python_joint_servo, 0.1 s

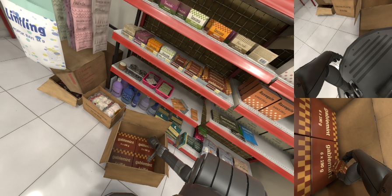R joints 0 27 8 61 -14 -7 24, 260 -557 162, -13 -39 -91, 99 -13 -9, 33, tips 15 25 124, 23 73 125, 6 72 125, -10 43 56, -22 42 51. L joints -26 14 -14 122 9 -47 2, 170 131 304, -35 -13 -93, -91 28 31, 96, tips 15 12 123, 21 -106 124, 4 -106 125, -13 -107 122, -28 -104 102. Torso joints 26. Base. Head -48 29. Camera 286 -69 1048, 30 -65 -70, -66 -67 34
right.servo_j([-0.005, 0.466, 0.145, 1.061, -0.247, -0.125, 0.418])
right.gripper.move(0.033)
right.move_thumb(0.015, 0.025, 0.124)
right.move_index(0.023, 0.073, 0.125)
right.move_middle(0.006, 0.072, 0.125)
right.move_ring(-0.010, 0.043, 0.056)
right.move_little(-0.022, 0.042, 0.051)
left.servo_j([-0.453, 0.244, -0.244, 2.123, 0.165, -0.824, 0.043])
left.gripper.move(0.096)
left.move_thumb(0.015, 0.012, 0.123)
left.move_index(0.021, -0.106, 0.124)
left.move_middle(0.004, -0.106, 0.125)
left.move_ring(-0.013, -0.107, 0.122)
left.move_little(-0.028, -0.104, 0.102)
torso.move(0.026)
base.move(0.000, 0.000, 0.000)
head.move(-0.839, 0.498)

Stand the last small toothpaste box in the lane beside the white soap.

right.servo_j([-0.014, 0.459, 0.156, 1.082, -0.250, -0.139, 0.418])
right.gripper.move(0.018)
right.move_thumb(0.020, 0.063, 0.107)
right.move_index(0.021, 0.052, 0.119)
right.move_middle(0.006, 0.053, 0.117)
